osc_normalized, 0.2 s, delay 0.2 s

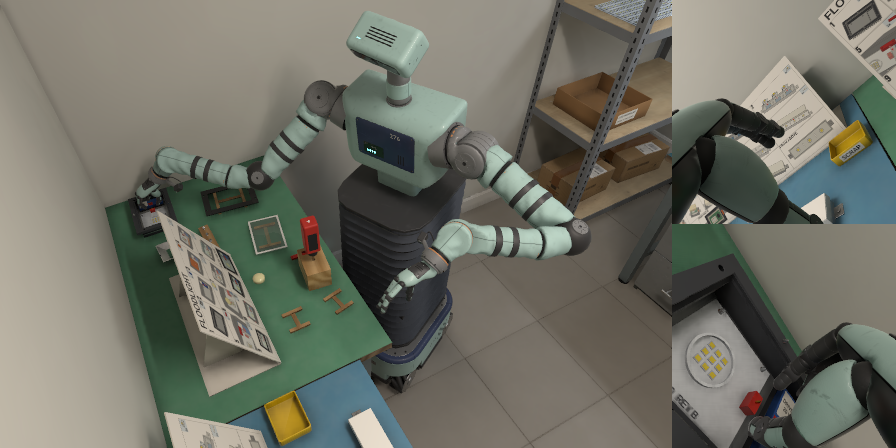R 493 -661 49, -8 -22 -97, 89 -46 3, 17, tips 13 18 104, 13 59 105, 6 37 62. L 463 266 210, 44 -12 -89, -86 23 -45, 81, tips 13 10 103, 18 -89 104, 3 -89 105. Base. Camera 1069 595 1165, -54 -44 -71, -60 80 -4

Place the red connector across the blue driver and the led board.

[0.000, 0.001, 0.031, 0.000, 0.000, 0.000, 0.62, 0.000, 0.000, 0.000, 0.000, 0.000, 0.000, 0.000, 0.000, 0.000, 0.000, 0.000, 0.000, 0.000, 0.000, 0.000, -1.00, 0.000, 0.000, 0.000, 0.000, 0.000, 0.000, 0.000, 0.000, 0.000, 0.000, 0.000, 0.000]
